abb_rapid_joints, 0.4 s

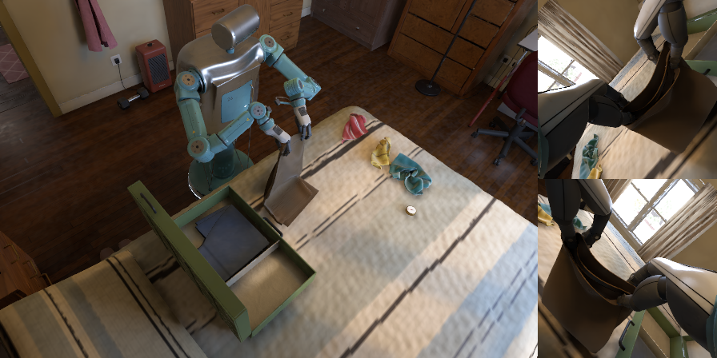R joints 74 29 -55 119 34 -94 54, 545 -85 312, 18 4 -98, 96 22 18, 0, tips 16 41 125, 24 55 126, 4 57 125. L joints 68 21 -50 118 29 -98 48, 536 51 311, 17 -5 -98, -95 27 -18, 0, tips 15 -48 124, 22 -61 127, 4 -61 124. Torso joints 229. Base. Camera 1154 -902 1409, -39 48 -79, 71 70 7
T_ROB_R: MoveAbsJ [73.7,29.5,-55.4,119.5,34.4,-93.8,54.1], vmax, fine, tool0;
T_ROB_R: g_MoveTo 0.4;
T_ROB_R: Set_thumb [16.4,40.8,124.6];
T_ROB_R: Set_index [23.8,55.0,126.5];
T_ROB_R: Set_middle [4.0,57.5,125.1];
T_ROB_L: MoveAbsJ [68.4,20.6,-50.1,118.5,28.9,-98.3,47.6], vmax, fine, tool0;
T_ROB_L: g_MoveTo 0.0;
T_ROB_L: Set_thumb [14.9,-48.0,123.8];
T_ROB_L: Set_index [22.1,-61.2,126.8];
T_ROB_L: Set_middle [3.9,-61.3,123.7];
Set_torso [229.3];
Set_base [0.0,0.0,0.0];

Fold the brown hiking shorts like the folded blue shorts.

T_ROB_R: MoveAbsJ [71.3,27.7,-50.9,121.2,32.8,-96.6,51.2], vmax, fine, tool0;
T_ROB_R: g_MoveTo 0.0;
T_ROB_R: Set_thumb [16.9,61.5,115.7];
T_ROB_R: Set_index [19.9,39.2,119.9];
T_ROB_R: Set_middle [4.3,51.8,122.6];
T_ROB_L: MoveAbsJ [66.8,18.7,-46.9,120.2,26.9,-100.9,45.4], vmax, fine, tool0;
T_ROB_L: Set_thumb [17.3,-64.7,116.6];
T_ROB_L: Set_index [20.1,-44.1,120.5];
T_ROB_L: Set_middle [4.1,-58.9,122.5];
Set_torso [204.2];
Set_base [0.0,0.1,0.0];
